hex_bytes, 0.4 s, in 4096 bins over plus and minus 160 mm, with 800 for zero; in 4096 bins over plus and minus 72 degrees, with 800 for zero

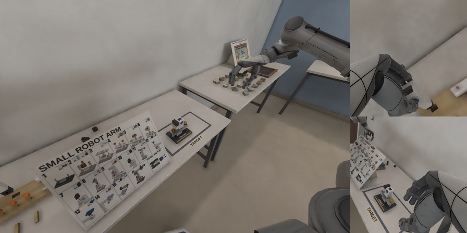R 308 282 559, -23 96 -14, -93 -18 31, 38, tips 14 23 134, 25 78 135, 7 77 136, -11 43 72. L -684 456 184, -2 100 1, 66 2 -75, 32, tips 15 -26 134, 26 -74 135, 7 -74 136, -11 -46 60. Base. Camera 634, 0 66 75, 100 0 0

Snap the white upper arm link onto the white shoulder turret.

800800800800800800A28800800800800800800800800800800800800B038116827FF8007F2D6B7F48088008008008008008008007F37F57F7800800800
